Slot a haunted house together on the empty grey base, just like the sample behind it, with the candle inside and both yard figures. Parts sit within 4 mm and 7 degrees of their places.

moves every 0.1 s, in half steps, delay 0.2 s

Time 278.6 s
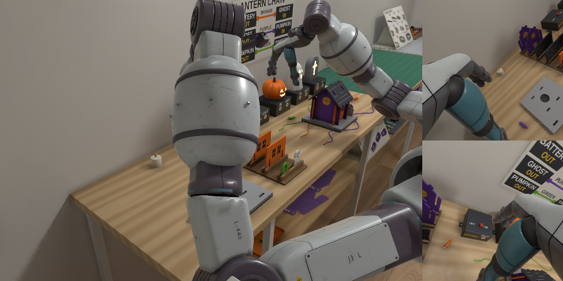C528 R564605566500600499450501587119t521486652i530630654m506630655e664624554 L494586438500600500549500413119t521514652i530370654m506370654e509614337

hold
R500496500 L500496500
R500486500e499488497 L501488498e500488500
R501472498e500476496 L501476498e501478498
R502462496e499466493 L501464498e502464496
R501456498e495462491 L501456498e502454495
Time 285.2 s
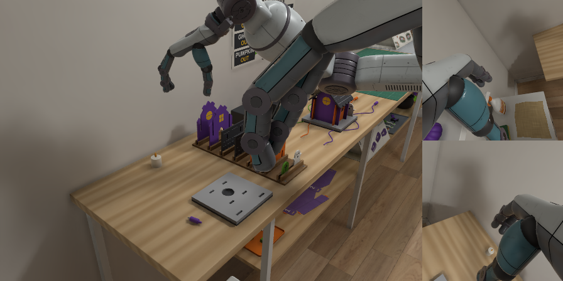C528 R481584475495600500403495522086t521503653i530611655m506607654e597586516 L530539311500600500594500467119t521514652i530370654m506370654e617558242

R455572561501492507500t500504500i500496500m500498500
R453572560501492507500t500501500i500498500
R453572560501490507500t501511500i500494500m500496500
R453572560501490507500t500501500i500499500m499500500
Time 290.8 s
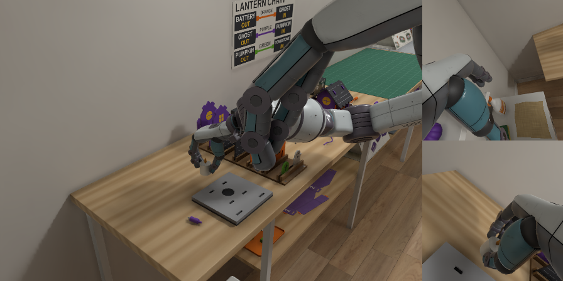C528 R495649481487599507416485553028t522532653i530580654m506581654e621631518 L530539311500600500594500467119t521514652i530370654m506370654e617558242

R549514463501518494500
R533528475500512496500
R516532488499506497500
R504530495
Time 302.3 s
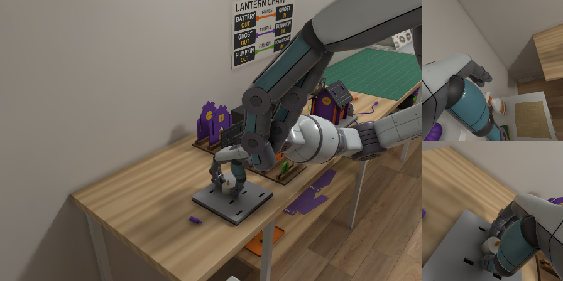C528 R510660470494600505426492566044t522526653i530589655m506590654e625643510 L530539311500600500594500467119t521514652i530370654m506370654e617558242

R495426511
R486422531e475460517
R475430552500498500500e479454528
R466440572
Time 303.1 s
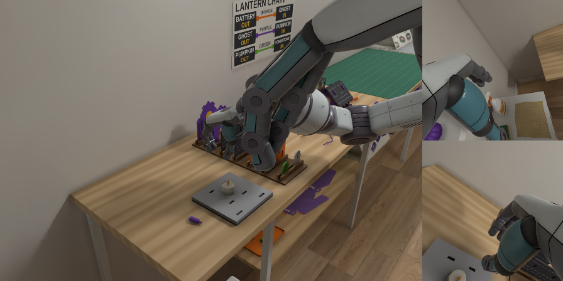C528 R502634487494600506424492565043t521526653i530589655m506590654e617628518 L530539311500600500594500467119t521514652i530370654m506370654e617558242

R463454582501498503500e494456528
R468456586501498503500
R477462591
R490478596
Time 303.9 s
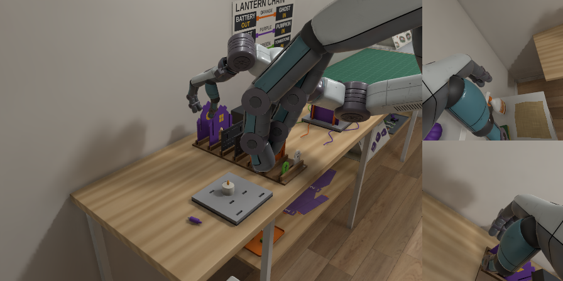C528 R492619526493600506423491563043t521526653i530589655m506590654e620614531 L530539311500600500594500467119t521514652i530370654m506370654e617558242

R514498596
R513498589
R511498579
R509500568
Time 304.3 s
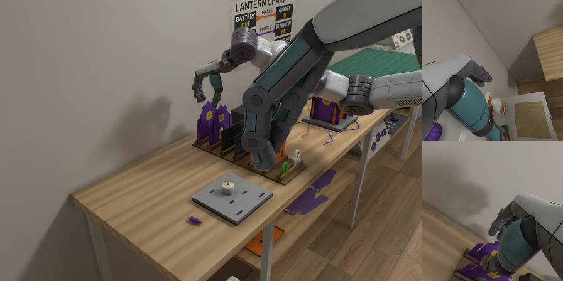C528 R494618545493600506423491563043t521526653i530589655m506590654e624612536 L530539311500600500594500467119t521514652i530370654m506370654e617558242

R509498559e515486520
R506500544
R505498533
R503498519
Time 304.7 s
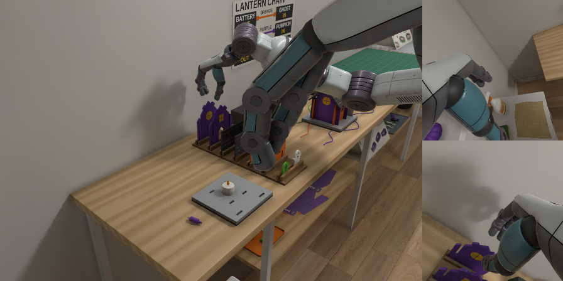C528 R496618561493600506423491563043t521526653i530589655m506590654e628609540 L530539311500600500594500467119t521514652i530370654m506370654e617558242

hold
hold
R493516492500498500500t500501500
R485534485t500504500i500496500m500496500
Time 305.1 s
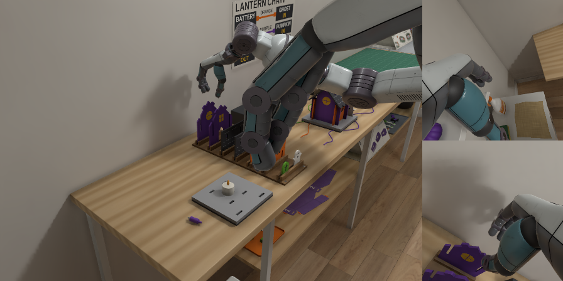C528 R497618566492600506423490563043t521526653i530589655m506590654e629608541 L530539311500600500594500467119t521514652i530370654m506370654e617558242

R484552482t500508500i500493500m500492500
R487558485t500510500i500490500m500490500
R493558492t500501500i500499500m500499500
R499548497t501507498i500495499m500498499
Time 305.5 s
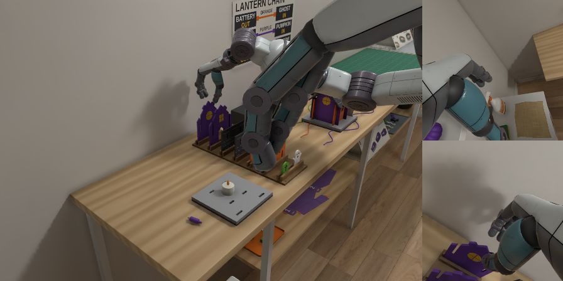C528 R494626563492600506422491562032t521532653i530584655m506584654e628613539 L530539311500600500594500467119t521514652i530370654m506370654e617558242

R502536501t500501500i500497500m500497500
R500526500t500503500i500496500
R500514500m500497501
R500506500t500505499i500496499m500499499
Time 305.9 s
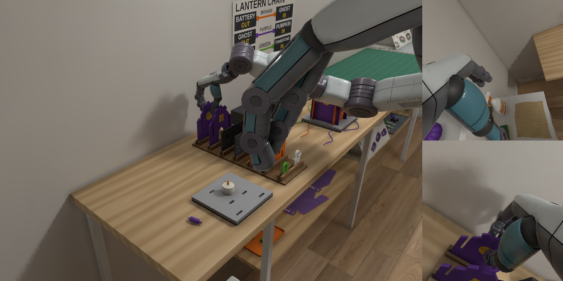C528 R494636562492600506422490562022t522537653i530578654m506580654e629616537 L530539311500600500594500467119t521514652i530370654m506370654e617558242

Rt500499500i500499500m500499500
Rt500501500m500499500
Rt500498501
Rt500503500i500497500m500496500
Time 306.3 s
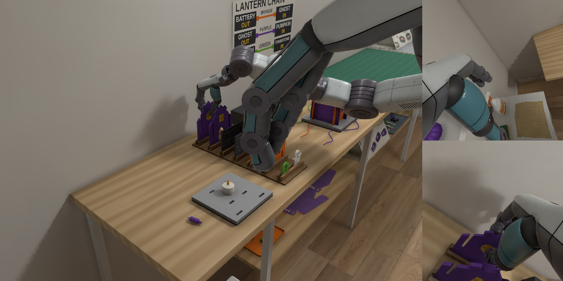C528 R494637562492600506422490562018t522539653i530576654m506577654e629617537 L530539311500600500594500467119t521514652i530370654m506370654e617558242

Rt500504500i500496500m500495500
Rt500504500i500496500m500495500
Rt500503500i500496500m500495500
Rt500503500i500496500m500495500
Rt500504500i500495500m500495500
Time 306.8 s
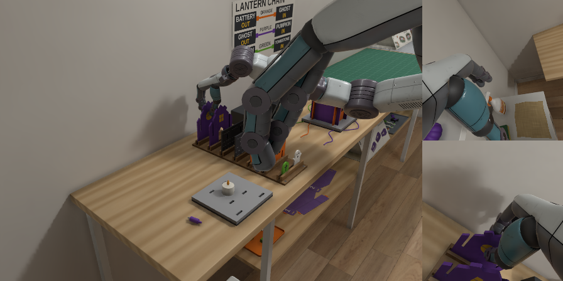C528 R494637562492600506422490562010t522542653i530572654m506572655e629617537 L530539311500600500594500467119t521514652i530370654m506370654e617558242

Ri500495500m500495500
Rt500499500i500495500
Rt500506498i500497498m500498498
Rt501514495i500494496m500497497
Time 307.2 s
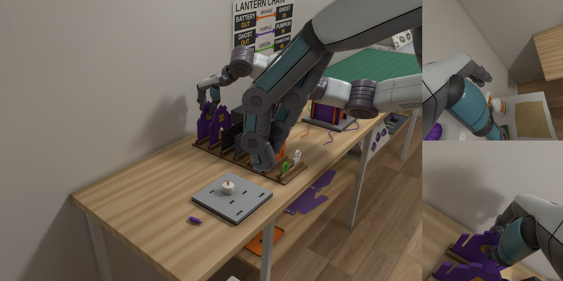C528 R494637562492600506422490562003t522544653i530568655m506566655e629617537 L530539311500600500594500467119t521514652i530370654m506370654e617558242

Rt502520493i500491495m500496497
R500496500
R500478500t501516495
R497458497m501494498
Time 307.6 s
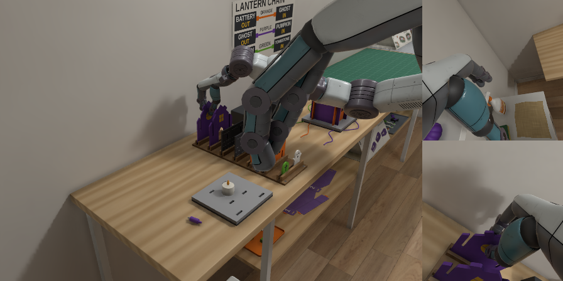C528 R494637562492600506422490562000t522546652i530567654m505566654e629617537 L530539311500600500594500467119t521514652i530370654m506370654e617558242

R479450478e474472495
R459454453e457470479
R442472433e443476461
R432490421e438482448
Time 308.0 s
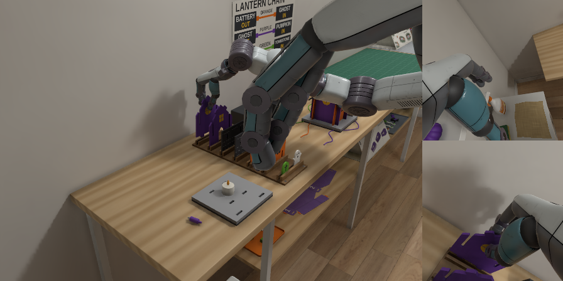C528 R492630560492600506422490562000t522547653i530567654m506567655e627613537 L531538311500600500594500467119t521514652i530370654m506370654e617558242

R427500417e437484441
R432496417e440482443
R450498410e455492449
R475498403e472506459
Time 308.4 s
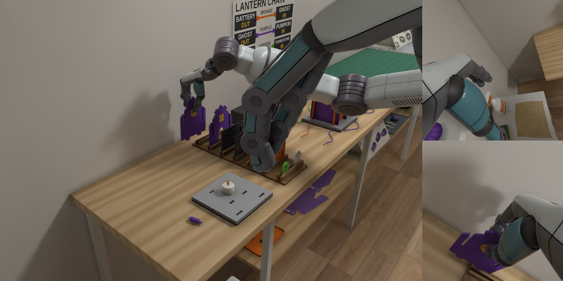C528 R476626542493600505422491562000t522547653i530567654m506566655e610607524 L530539311500600500594500467119t521514652i530370654m506370654e617558242

R511498402e498526479
R540500406e518540495
R556502409e523542502
R560500411
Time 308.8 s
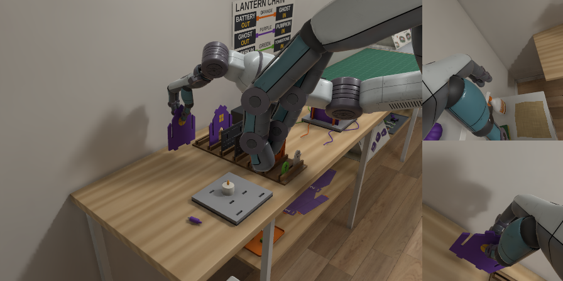C528 R473626524492600506422490562000t522547653i530567654m506566655e607610518 L530539310500600500594500467119t521514652i530370654m506370654e617558242

R560502411
R558502410
R558502410
R556502413e508524488
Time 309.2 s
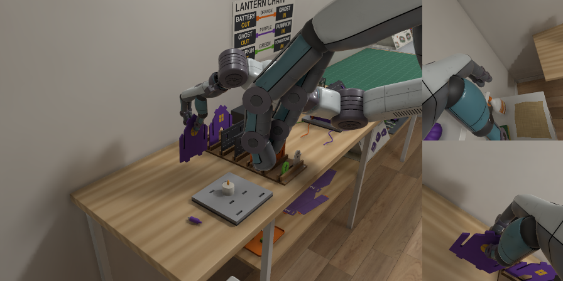C528 R487626501491599506423489562000t522547653i530567654m506566655e612621517 L530539311500600500594500467119t521514652i530370654m506370654e617558242

R552502423
R545506433
R534518447
R523528462
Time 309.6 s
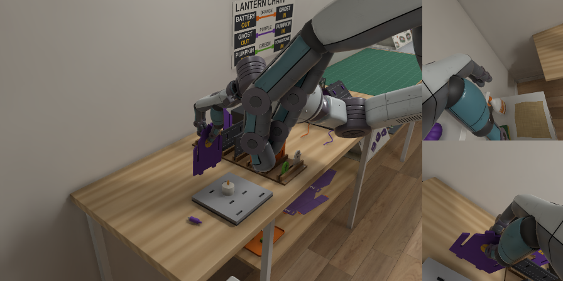C528 R497626485491599506423489562000t522547653i530567654m506566655e614625515 L530539311500600500594500467119t521514652i530370654m506370654e617558242

R513532482
R502528495
R499518502
hold
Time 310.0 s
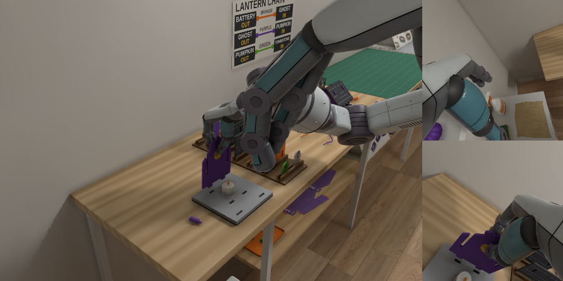C528 R503632477492600506422490562000t522547653i530567654m506566655e616631512 L530539311500600500594500467119t521514652i530370654m506370654e617558242

hold
hold
R501500498t502516494m500493496
R502500496503500497500
R502500495507502494500
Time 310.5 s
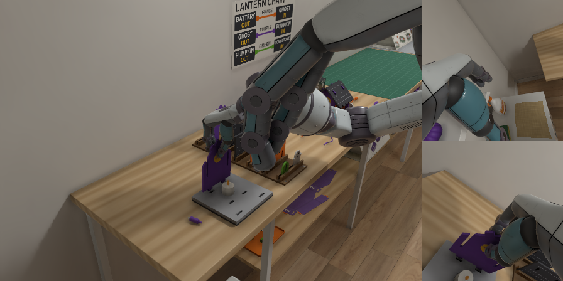C528 R503633477492600506422491562000t522547653i530567654m506566655e616631512 L530539311500600500594500467119t521514652i530370654m506370654e617558242

R502502496
R501506498
R499508502
R499506502
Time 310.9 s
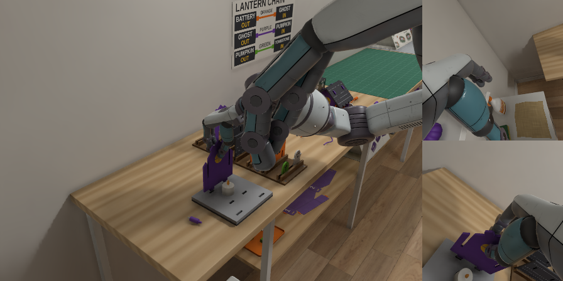C528 R503634476495599509423491563000t522547652i530567654m505566654e615630511 L530539311500600500594500467119t521514652i530370654m506370654e617558242

R500506500
hold
R500500500
R500500500
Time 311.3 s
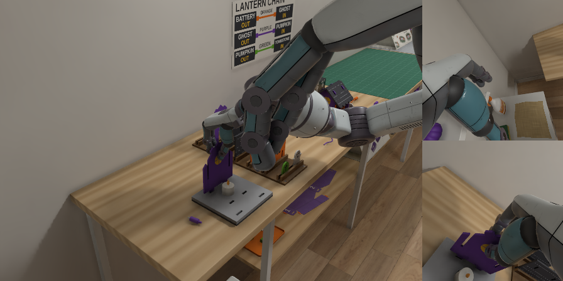C528 R503635476495599509423491563000t522547652i530567654m505566654e615631511 L530539311500600500594500467119t521514652i530370654m506370654e617558242

hold
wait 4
R499500502498498499500
R500500504496496498500
R501500503496496498500
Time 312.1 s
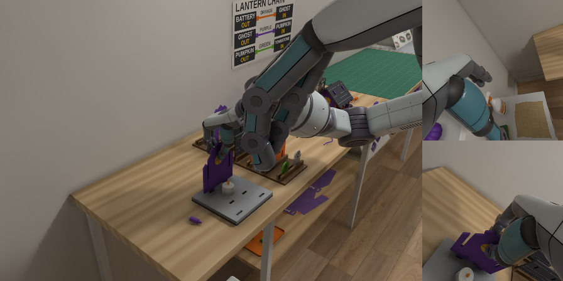C528 R503635476495599509423491563000t522547652i530567654m505566654e615631511 L530539311500600500594500467119t521514652i530370654m506370654e617558242

R501500498
R499500497
R496500498
R496500500
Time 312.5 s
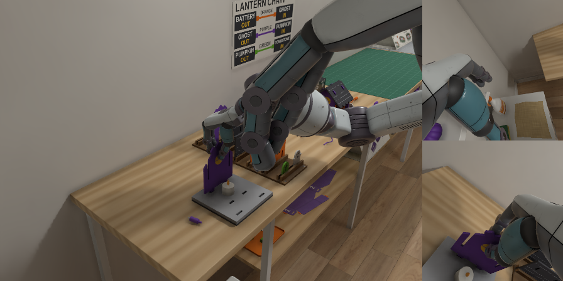C528 R503635476496600506421493561000t522547652i530567654m505566654e615631511 L530539311500600500594500467119t521514652i530370654m506370654e617558242

R497500503
hold
R498500504
R501500503
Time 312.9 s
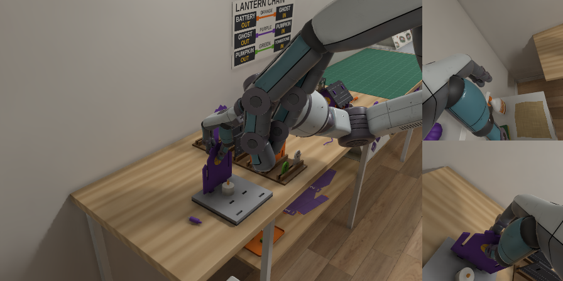C528 R503635476496600506421493561000t522547652i530567654m505566654e615631511 L530539311500600500594500467119t521514652i530370654m506370654e617558242

R502502501
R503502499
R501502498
R501504498
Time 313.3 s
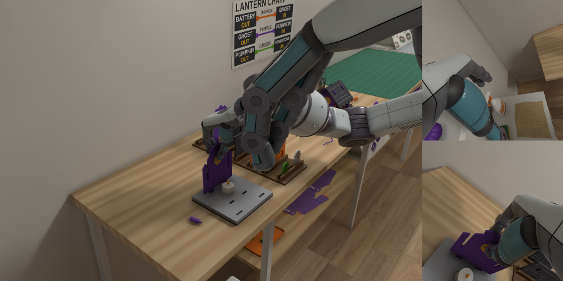C528 R503635477496600506421493561000t522547652i530567654m505566654e615631512 L530539311500600500594500467119t521514652i530370654m506370654e617558242

R501506498
R500500500
hold
hold
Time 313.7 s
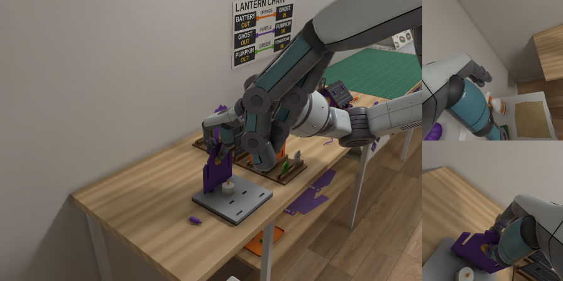C528 R503635476495600506421492561000t522547652i530567654m505566654e616631512 L531539311500600500594500467119t521514652i530370654m506370654e617558242

hold
hold
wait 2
R501500498500498500500
hold
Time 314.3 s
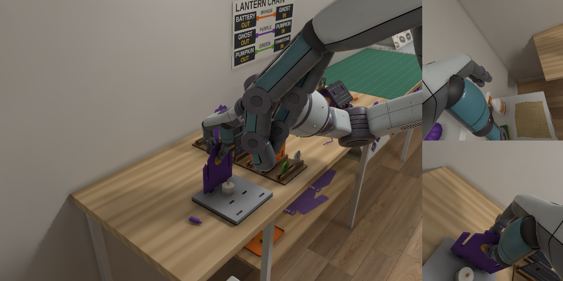C528 R503635476496600506421493561000t522547652i530567654m505566654e615631511 L530539311500600500594500467119t521514652i530370654m506370654e617558242

R501500498
R499500497
hold
R496500498
R496500500
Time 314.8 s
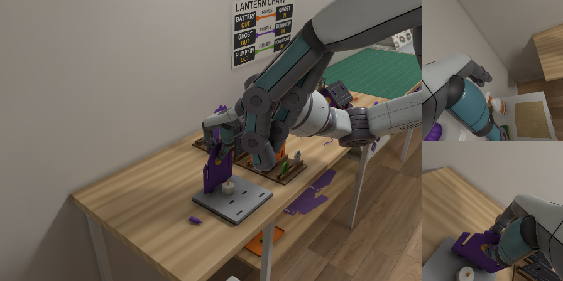C528 R503635476495600506421493560000t522547652i530567654m505566654e615631511 L530539311500600500594500467119t521514652i530370654m506370654e617558242

R497502503
R500500504
hold
R502500501
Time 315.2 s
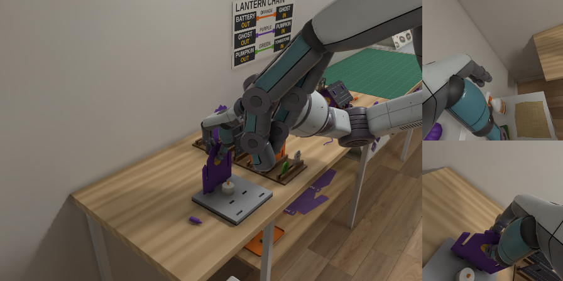C528 R502635476496600506421493560000t522547652i530567654m505566654e615631511 L530539311500600500594500467119t521514652i530370654m506370654e617558242

hold
R501502498
hold
R501504498
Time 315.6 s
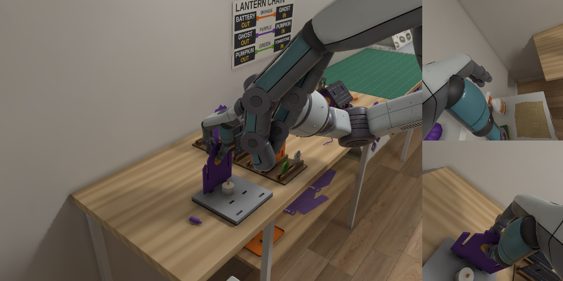C528 R503635476495600506421493560000t522547652i530567654m505566654e615631511 L530539311500600500594500467119t521514652i530370654m506370654e617558242

R500506500
R500500500
hold
hold
hold
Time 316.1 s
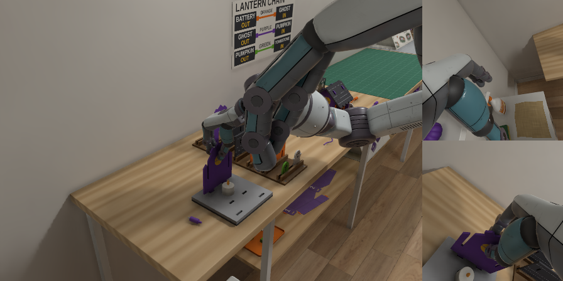C528 R503635476495600506421493560000t522547652i530567654m505566654e615631511 L531539311500600500594500467119t521514652i530370654m506370654e617558242

hold
R500496500
R500492500
R500486500
R500486500
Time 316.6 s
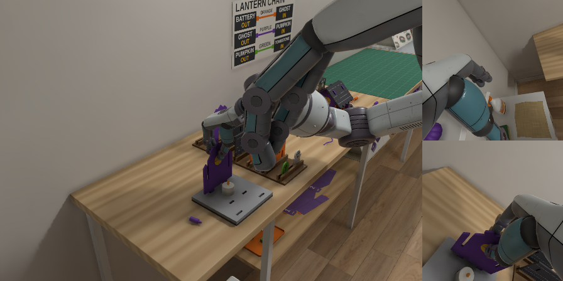C528 R503634476495600506421493560000t522547652i530567654m505566654e615631511 L530539311500600500594500467119t521514652i530370654m506370654e617558242

R500494500
R500504500
hold
hold
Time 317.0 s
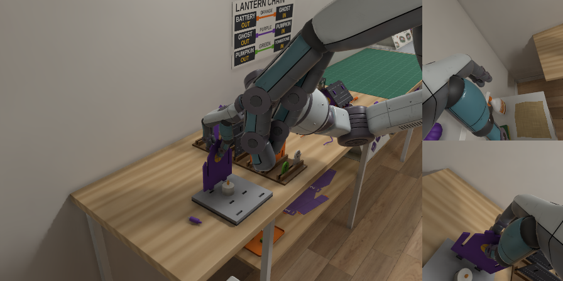C528 R503633476495600506421493560000t522547652i530567654m505566654e615630511 L530539311500600500594500467119t521514652i530370654m506370654e617558242

R500500500
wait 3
R502502501499500502500
R502506501t500517494m501494497
R502506501
R500504500
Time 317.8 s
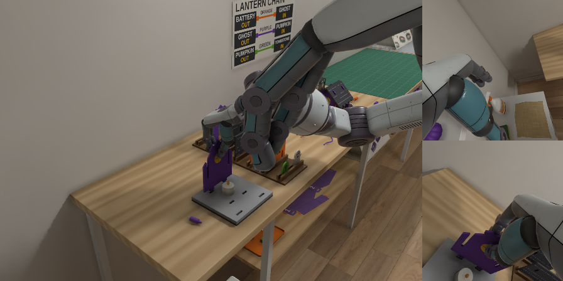C528 R503634476495600506421492560000t522547652i530567654m505566654e616631511 L530539311500600500594500467119t521514652i530370654m506370654e617558242

R500506500
R500506500
R500504500
R500504500
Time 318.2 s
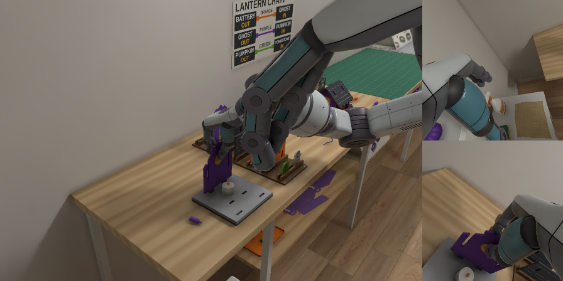C528 R503635476495600506421492560000t522547652i530567654m506566654e616632511 L530539311500600500594500467119t521514652i530370654m506370654e617558242

R500506500
R500500500
hold
hold
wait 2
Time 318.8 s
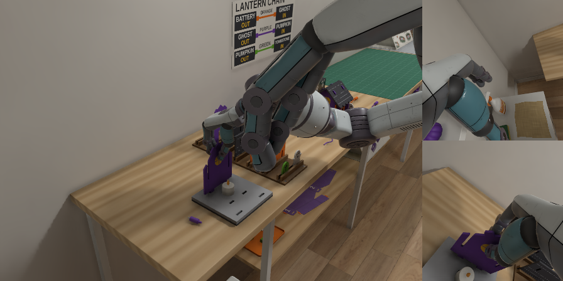C528 R503635476495600506421492560000t522547652i530567654m506566654e616632511 L530539311500600500594500467119t521514652i530370654m506370654e617558242

hold
hold
R502500501
R502500501500502500500
R503500499
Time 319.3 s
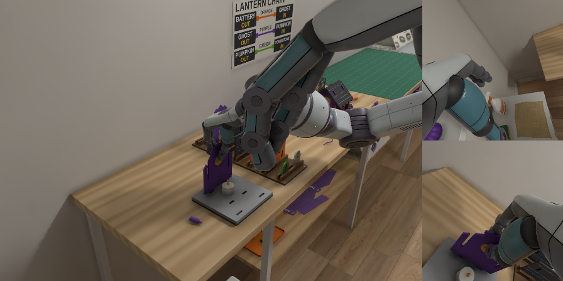C528 R503635476495600506421492560000t522547652i530567654m506566654e616632511 L530539311500600500594500467119t521514652i530370654m506370654e617558242

R500500496
R497502497
hold
R497500503
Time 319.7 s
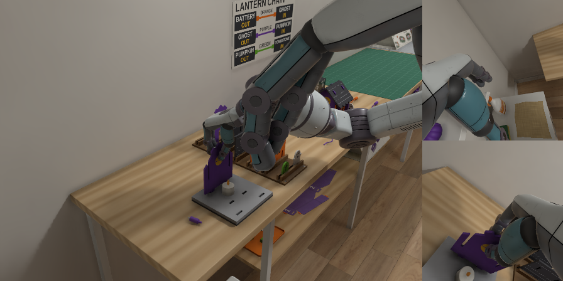C528 R503635476495600506421492561000t522547652i530567654m506566654e616632511 L530539311500600500594500467119t521514652i530370654m506370654e617558242

R497500503
R498500504
R501502503
hold
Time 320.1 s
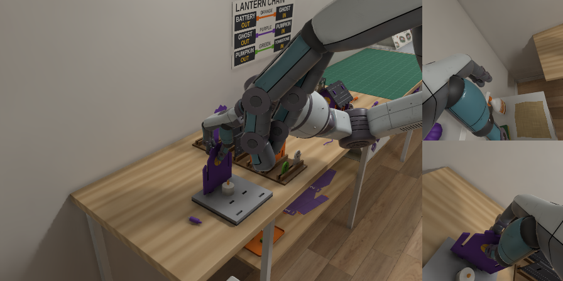C528 R503636476495600506421492561000t522547652i530567654m506566654e616632511 L530539311500600500594500467119t521514652i530370654m506370654e617558242

R502500501
R503500499
R501502498
R501504498
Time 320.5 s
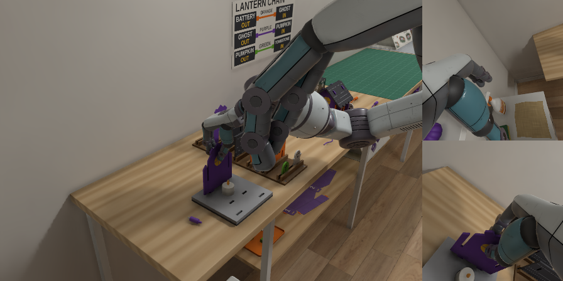C528 R503636477495600506421492561000t522547652i530567654m506566654e616632511 L530539311500600500594500467119t521514652i530370654m506370654e617558242

R501506498
R500508500
R500508500
R500506500
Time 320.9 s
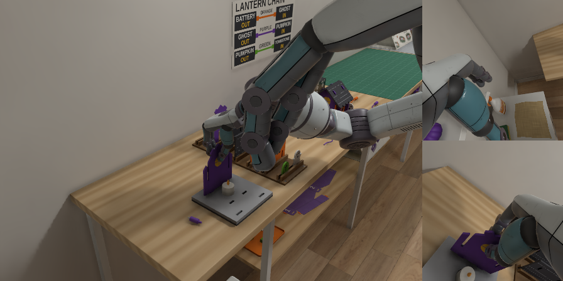C528 R503637476495600506421492561000t522547652i530567654m506566654e616633511 L530539311500600500594500467119t521514652i530370654m506370654e617558242

R500508500
hold
R500500500t502517494i499490497
hold
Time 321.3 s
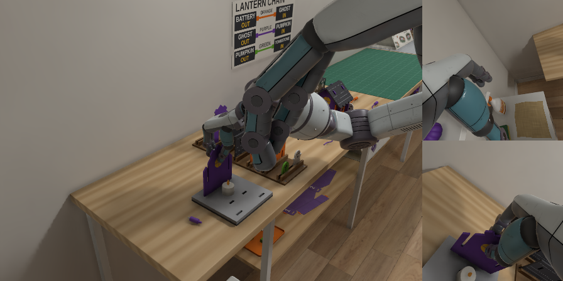C528 R503637476494600506421492561000t522547652i530567654m506566654e617633511 L531539311500600500594500467119t521514652i530370654m506370654e617558242

hold
hold
hold
Rt501511496i499493497m500496498
Rt500503499i500498499m500499499
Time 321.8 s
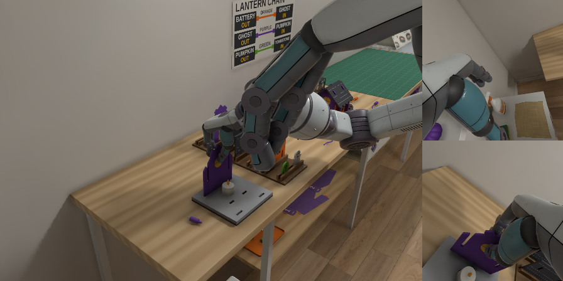C528 R503637476495600506421492561000t522547652i530567654m506566654e616633511 L530539311500600500594500467119t521514652i530370654m506370654e617558242

Rt500499500i500501500m500501500
hold
Rt500499500i500501500m500501500
Ri500501500m500501500
Rt500497500i500504500m500504500
Rt500493500i500508500m500509500
hold
